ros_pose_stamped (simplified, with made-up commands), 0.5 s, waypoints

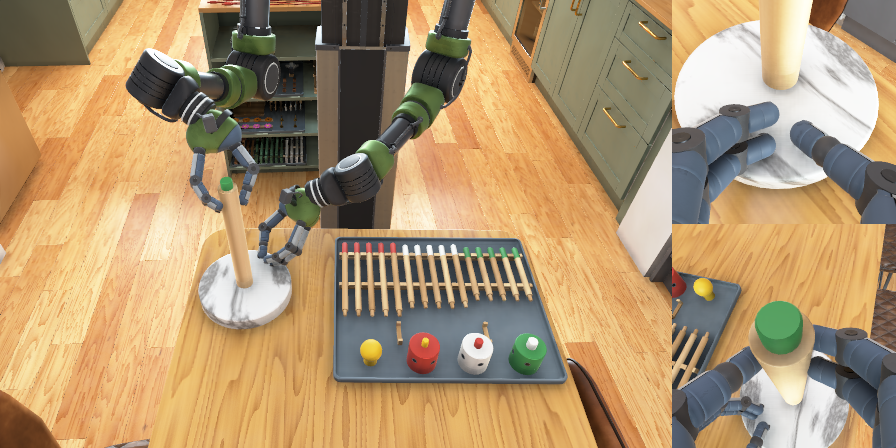R 589 -229 1189, 69 27 -67, 37 -93 0, 26, tips 0 -21 145, 12 21 146, -12 22 146. L 538 -187 1000, 63 -54 -56, -66 -75 -1, 8, tips 0 13 145, 12 -12 147, -12 -12 146. Base. Camera 1237 -34 1762, -72 -2 -69, -3 100 0
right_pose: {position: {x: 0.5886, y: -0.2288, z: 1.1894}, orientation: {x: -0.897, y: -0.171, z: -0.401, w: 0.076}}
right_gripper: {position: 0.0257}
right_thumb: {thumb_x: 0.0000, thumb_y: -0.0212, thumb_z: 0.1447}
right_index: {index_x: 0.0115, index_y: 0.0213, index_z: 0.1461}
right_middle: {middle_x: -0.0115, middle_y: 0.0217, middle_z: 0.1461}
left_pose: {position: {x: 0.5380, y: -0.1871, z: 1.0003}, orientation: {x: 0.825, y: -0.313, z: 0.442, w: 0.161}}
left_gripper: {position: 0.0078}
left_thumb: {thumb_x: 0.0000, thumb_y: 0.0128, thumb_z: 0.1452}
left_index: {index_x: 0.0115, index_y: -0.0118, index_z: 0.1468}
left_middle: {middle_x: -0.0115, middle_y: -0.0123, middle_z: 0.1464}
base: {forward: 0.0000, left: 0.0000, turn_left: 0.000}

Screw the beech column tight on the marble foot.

right_pose: {position: {x: 0.5894, y: -0.2256, z: 1.1876}, orientation: {x: -0.887, y: 0.221, z: -0.393, w: -0.098}}
right_gripper: {position: 0.0107}
right_thumb: {thumb_x: 0.0000, thumb_y: -0.0117, thumb_z: 0.1417}
right_index: {index_x: 0.0115, index_y: 0.0134, index_z: 0.1441}
right_middle: {middle_x: -0.0115, middle_y: 0.0132, middle_z: 0.1441}
left_pose: {position: {x: 0.5369, y: -0.1852, z: 0.9848}, orientation: {x: 0.831, y: -0.313, z: 0.431, w: 0.162}}
left_gripper: {position: 0.0167}
left_thumb: {thumb_x: 0.0000, thumb_y: 0.0136, thumb_z: 0.1459}
left_index: {index_x: 0.0115, index_y: -0.0124, index_z: 0.1471}
left_middle: {middle_x: -0.0115, middle_y: -0.0314, middle_z: 0.1523}
base: {forward: 0.0003, left: -0.0006, turn_left: 0.000}
